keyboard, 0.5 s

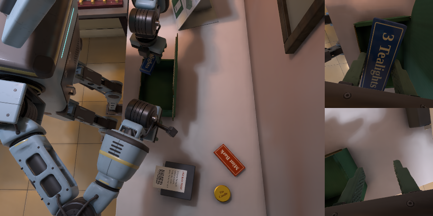R -95 867 195, 10 99 -1, -24 2 -97, 50. L -109 813 457, -1 100 1, 91 1 -41, 44. Base. Camera 1005, -8 95 30, 100 9 0

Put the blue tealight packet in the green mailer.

L> d5 f66 s30 x1
